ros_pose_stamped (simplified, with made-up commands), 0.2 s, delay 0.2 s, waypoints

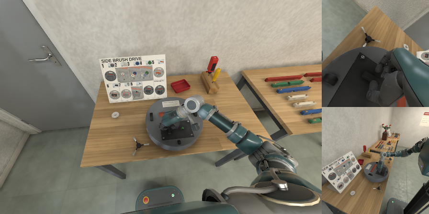R 421 -101 870, 0 0 -100, 3 100 0, 10, tips 17 29 107, 17 65 108, 6 43 74, -10 40 66, -21 39 60. Base. Camera 125 -14 1492, 58 -8 -81, -14 -99 0
pose: {position: {x: 0.4211, y: -0.1007, z: 0.8695}, orientation: {x: -0.013, y: -1.000, z: -0.001, w: 0.001}}
gripper: {position: 0.0104}
thumb: {thumb_x: 0.0175, thumb_y: 0.0288, thumb_z: 0.1066}
index: {index_x: 0.0175, index_y: 0.0649, index_z: 0.1077}
middle: {middle_x: 0.0062, middle_y: 0.0433, middle_z: 0.0743}
ring: {ring_x: -0.0098, ring_y: 0.0401, ring_z: 0.0661}
little: {little_x: -0.0215, little_y: 0.0390, little_z: 0.0598}
base: {forward: 0.0000, left: 0.0000, turn_left: 0.000}

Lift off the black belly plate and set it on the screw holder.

pose: {position: {x: 0.4213, y: -0.1005, z: 0.8551}, orientation: {x: -0.019, y: -1.000, z: -0.004, w: -0.001}}
gripper: {position: 0.0097}
thumb: {thumb_x: 0.0175, thumb_y: 0.0302, thumb_z: 0.1067}
index: {index_x: 0.0175, index_y: 0.0641, index_z: 0.1078}
middle: {middle_x: 0.0062, middle_y: 0.0432, middle_z: 0.0744}
ring: {ring_x: -0.0107, ring_y: 0.0400, ring_z: 0.0659}
little: {little_x: -0.0215, little_y: 0.0389, little_z: 0.0596}
base: {forward: 0.0007, left: -0.0005, turn_left: 0.000}
